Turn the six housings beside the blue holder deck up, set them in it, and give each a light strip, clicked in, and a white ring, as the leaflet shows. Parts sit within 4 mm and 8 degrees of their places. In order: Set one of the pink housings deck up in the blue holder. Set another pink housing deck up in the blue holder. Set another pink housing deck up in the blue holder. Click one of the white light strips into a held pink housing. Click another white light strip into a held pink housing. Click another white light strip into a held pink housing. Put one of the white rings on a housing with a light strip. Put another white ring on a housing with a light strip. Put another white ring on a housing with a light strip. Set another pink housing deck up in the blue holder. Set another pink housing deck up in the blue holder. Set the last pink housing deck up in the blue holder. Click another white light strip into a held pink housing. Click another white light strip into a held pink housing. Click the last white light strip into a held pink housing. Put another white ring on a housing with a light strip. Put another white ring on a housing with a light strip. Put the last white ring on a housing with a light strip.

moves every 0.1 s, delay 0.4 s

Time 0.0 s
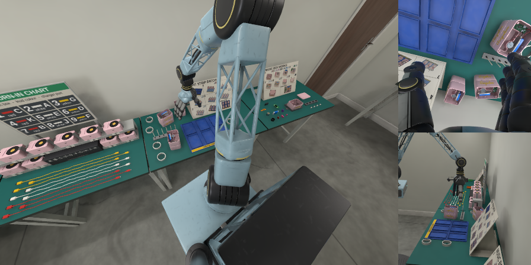C553 R484662421500600500418500443152t500408676i530590678m500590678r470590678e527516346

hold
R496498501501503501500t500503500i500497500m500497500r500497500
R489495504502508501500t500507500i500493500m500493500r500493500
R482497506503513502500t500510500i500490500m500490500r500490500
R478503508504516502500t500510499i500490499m500490499r500490499
R476509508505517502500t500509499i500490499m500490499r500490499
R475510508506518502500t500508500i500490500m500490500r500490500
R474509508506518502500t500507500i500490500m500490500r500490500
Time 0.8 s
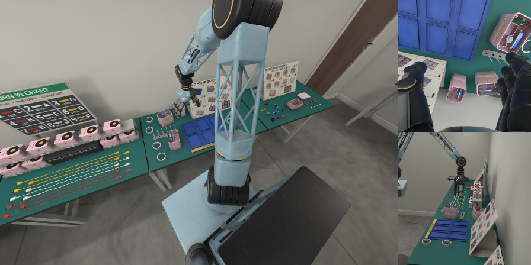C553 R481660422499600502414500450149t500413677i530585679m500585679r470585679e526515346

R475509509507518502500t500507500i500489500m500489500r500489500
R475509509507518501500t500507500i500489500m500489500r500489500
R475509508506518501500t500507499i500495500m500495500r500495500
R474509508506517500500t500508499i500496500m500496500r500496500
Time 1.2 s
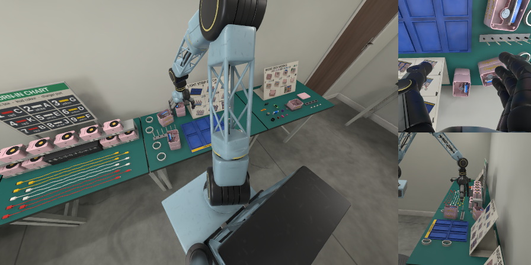C553 R470664427498599510403500477123t500424676i530570678m500570678r470570678e516517347

R475510509507517500500t500508500
R474510509507518499500t500504501i500494500m500494500r500494500
R474509509506518499500t500499500i500499500m500499500r500499500
R474510509506518498500t500501500
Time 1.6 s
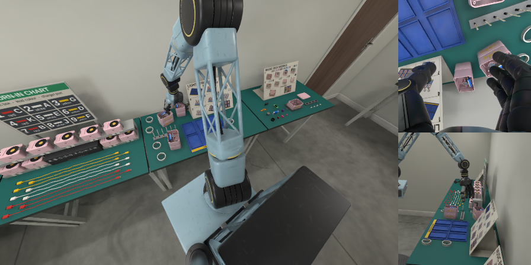C553 R461668430500598518400500500107t500431676i530561678m500561678r470561678e507518348

R475510509506518498500t500504500i500499500m500499500r500499500
R474510508506518498500t500504500i500501500m500501500r500501500
R474510509506518497500
R474510509506517496500
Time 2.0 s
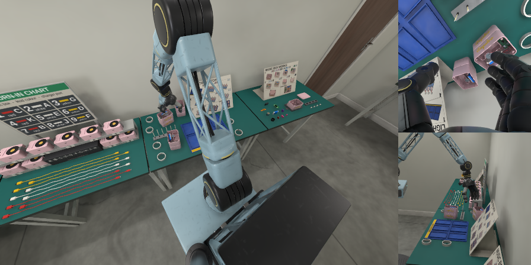C553 R449672435508596526404500529100t500435676i530558678m500558678r470558678e487524347

R473510509505517496500
R474510509505518496500
R474511509505518496500
R476513508505515496500
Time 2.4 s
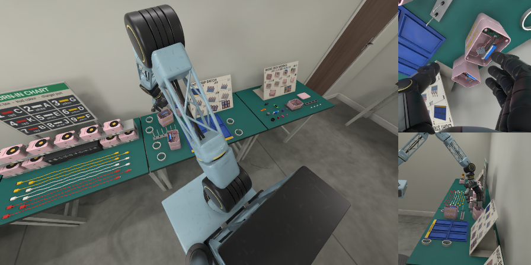C553 R439677439519594530415500553097t500439676i530559678m500559678r470559678e470532347

R482516506504512497500
R490514504502507498500
hold
R499501500
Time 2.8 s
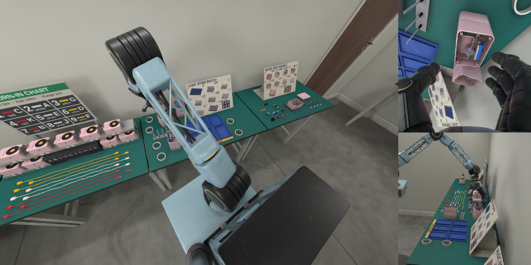C553 R428681443532590530431500573097t500439676i530559678m500559678r470559678e454544347

hold
hold
R501507501
R501519501i500499500m500499500r500499500
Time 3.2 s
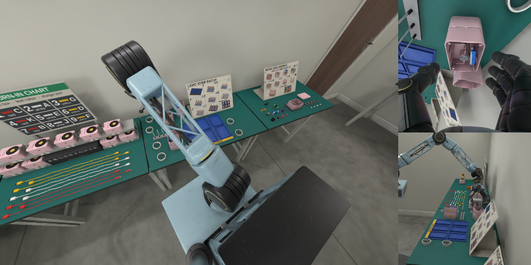C553 R426685444535589529436500577097t500439676i530559678m500559678r470559678e449549348

R501529501t500503500i500496500m500496500r500496500
R501532500t500507500i500492500m500492500r500492500
R500525500t500510500i500490500m500490500r500490500
R500518500t500510500i500495500m500495500r500495500
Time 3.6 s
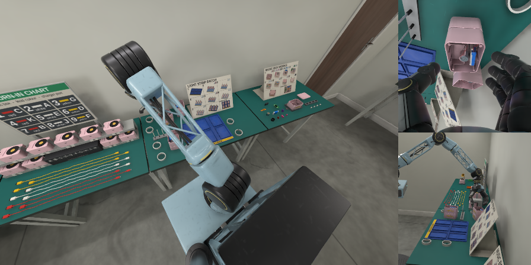C553 R426688444535589529436500577097t500439676i530559678m500559678r470559678e448551349

R500510500t500508500i500495500m500495500r500495500
Rt500499500i500499500m500499500r500499500
Rt500509499i500493500m500493500r500493500
Rt500521497i500488499m500488499r500488499
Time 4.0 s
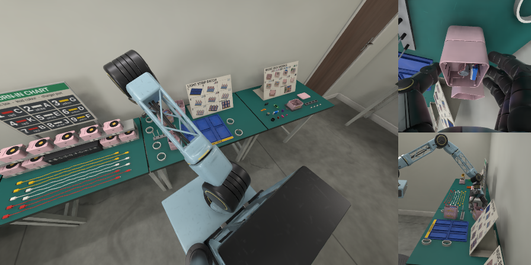C553 R426699444535589529436500577080t500447676i530550678m500550678r470550678e445558352

Rt500529494i500484498m500485498r500485498
Rt500527495
Rt500528495i500483498m500484498r500484498
Rt500525495i500484498r500485498
Rt500523496i500486498m500486498r500486498
R508493499499500501500t500522497i500486499m500487499r500487499
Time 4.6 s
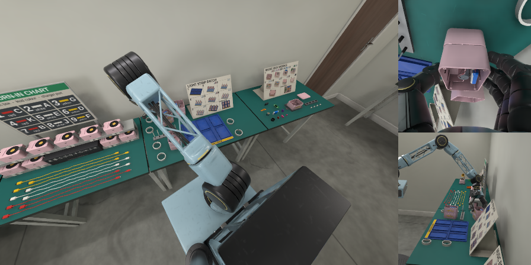C553 R426700444535589529436500577076t500449676i530548678m500548678r470548678e445558352

R519481497496501504500i500487499
R535474495493502509500t500521497e540464507
R548478493490503513500e547462508
R555484492488504515500e550466509
R556487491488505516500m500488499r500488499e551470510
R557489491488504516500i500488499e552475512
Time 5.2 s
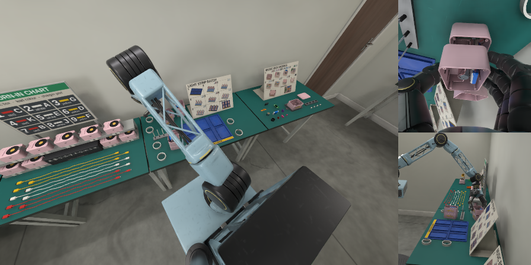C553 R433694442530592524437500577076t500449676i530548678m500548678r470548678e453550353

R558490491488504516500e551480513
R558492492488504516500e548486513
R558494492488504516500e545491514
R554496491489504516500e539496515
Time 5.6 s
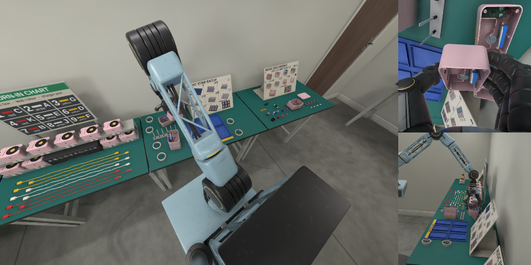C553 R455689438510599508441499581076t500449676i530548678m500548678r470548678e473537356

R550498492490504515500e532501515
R547499493491503514500e533504516
R547501493491503513500
R549501492491503514500
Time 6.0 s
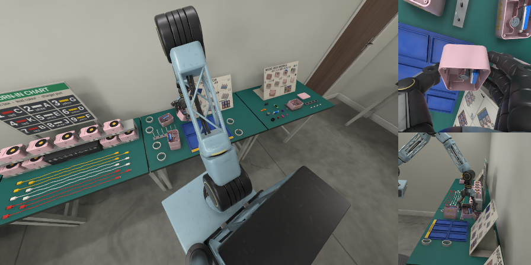C553 R476686434491599494445500584076t500449676i530548678m500548678r470548678e488533360

R550502492491504515500
R551504492491504515500
R553506491491504516500
R555508490491504517500
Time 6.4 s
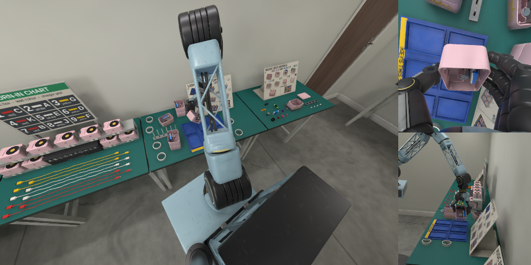C553 R495686431471594483449500586076t500449676i530548678m500548678r470548678e502533366

R557509491491504517500
R557511490491503517500e555535523
R557512490492504518500e556540521
R557514489492504518500
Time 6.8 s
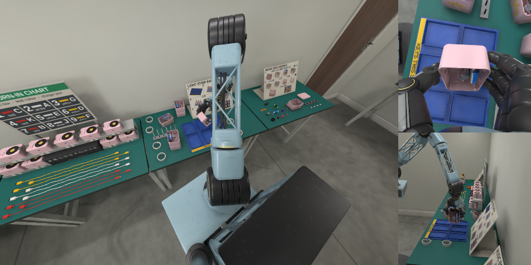C553 R518688426448581474455500589076t500449676i530548678m500548678r470548678e529541377

R554516490492504517500
R548519491493503515500
R534516493495503511500
R517508496
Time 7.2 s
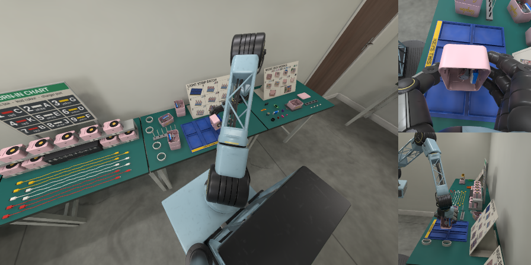C553 R541692422428562468459499591076t500449676i530548678m500548678r470548678e553557385

hold
hold
hold
R500502500
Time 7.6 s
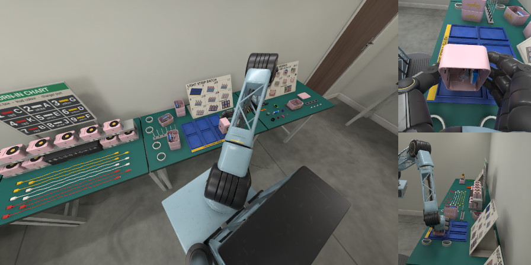C553 R556698419418548467463500593076t500449676i530548678m500548678r470548678e568571388

R499503500500500501500
R499505500
R500506500
R500506500
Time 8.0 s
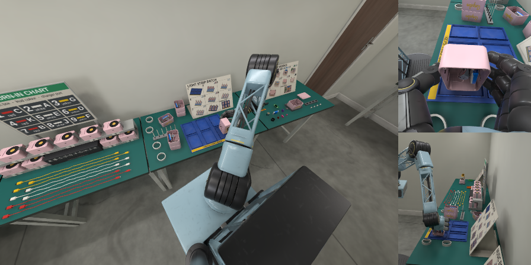C553 R556698419418548467463500593076t500449676i530548678m500548678r470548678e569571388

R500505500
R500505500
R500506500
R500500500
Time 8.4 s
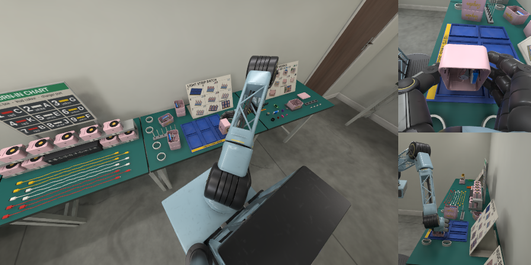C553 R556700419418547467463500593076t500449676i530548678m500548678r470548678e570574389

hold
R499500499
hold
hold
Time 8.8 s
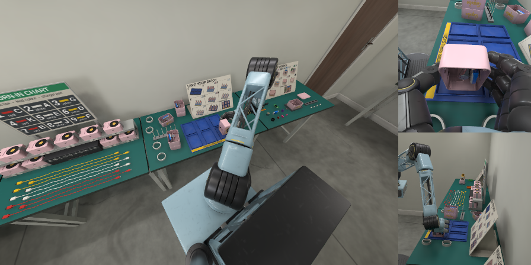C553 R556701419418547467463500593076t500449676i530548678m500548678r470548678e570575389

hold
R500499500500500501500t500518498i500489499m500489499r500490499
Rt500507500i500496500m500496500r500496500
Rt500499500i500501500m500501500r500501500
hold
Ri500501500m500501500r500501500
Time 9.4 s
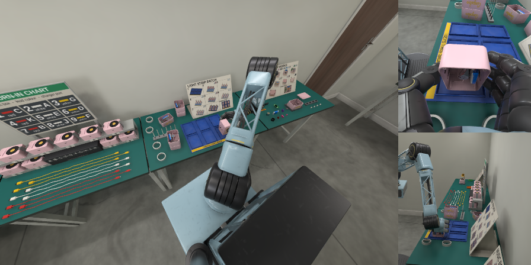C553 R556701419418547467463500593076t500449676i530548678m500548678r470548678e570574389

R500499500500500499500t500499500i500501500m500501500r500501500
R499499499501500497500t500498500i500502500m500502500r500502500
R498498499503500494500t500494500i500507500m500507500r500506500
R497498499505500488500t500491500i500509500m500509500r500509500
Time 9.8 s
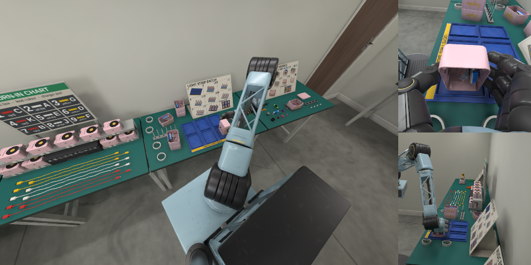C553 R556701419418546467463500593080t500446676i530550678m500550678r470550678e570575389

R497497499506500484500i500509500m500509500r500509500
R496497498507500482500
R496497498508500481500
R496497498508500480500
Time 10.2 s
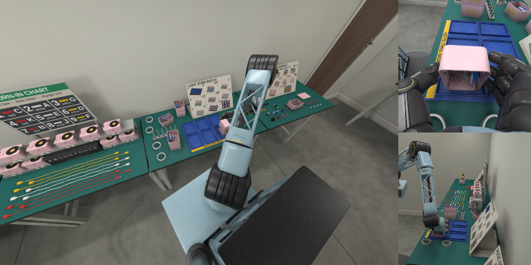C553 R555701418421552469463499593087t500443676i530554678m500554678r470553678e568572388

R496497498507500480500
R495498498507499481500
R495498498507499481500e460472485
R495498498508500480500e458473484
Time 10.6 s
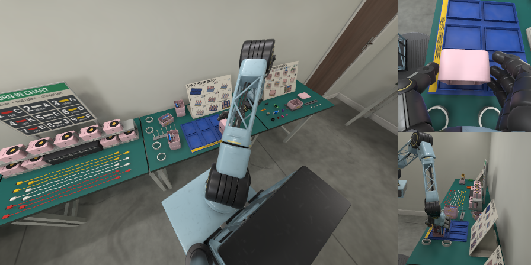C553 R554700418439576477464499593100t500437676i530561678m500561678r470560678e554553382

R495498499508500480500
R495498498507500481500
R495499498507499481500
R494499498508500480500
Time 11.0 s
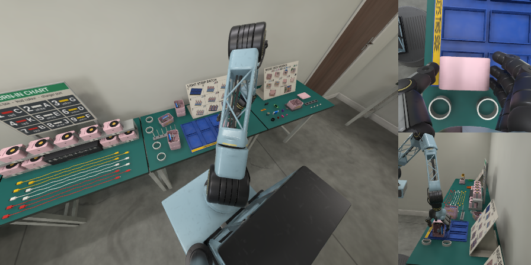C553 R553700417462591485463500593100t500437676i530561678m500561678r470560678e539541376

R494499498508500480500
R495500498507500480500
R495501498507500481500e453497490
R494501498506499482500e456500491
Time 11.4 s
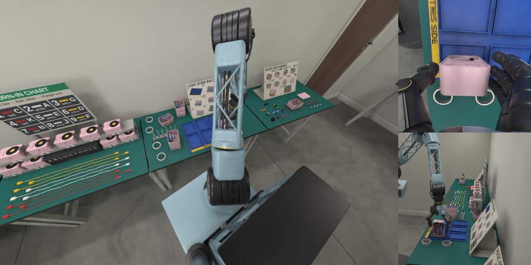C553 R552700417488599496463499593100t500437676i530561678m500561678r470560678e523534370

R495500497506500483500e454504492
R496501498506500484500e449510493
R496502499506500485500e445515494
R496502498505500486500e441519494
